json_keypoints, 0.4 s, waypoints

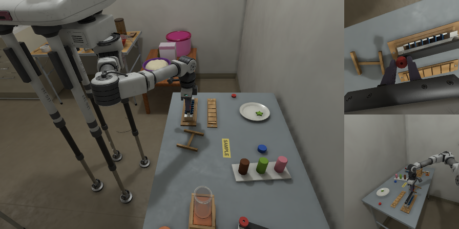R 608 8 102, -1 -1 -100, -16 99 0, 26. Base. Camera 853 -749 736, -31 69 -65, 94 34 -9
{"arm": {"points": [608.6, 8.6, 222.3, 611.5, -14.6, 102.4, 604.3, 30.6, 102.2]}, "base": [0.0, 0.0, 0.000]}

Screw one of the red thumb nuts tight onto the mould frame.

{"arm": {"points": [608.6, 9.1, 216.7, 609.5, -1.4, 96.8, 606.4, 18.3, 96.7]}, "base": [-0.1, -0.1, 0.000]}
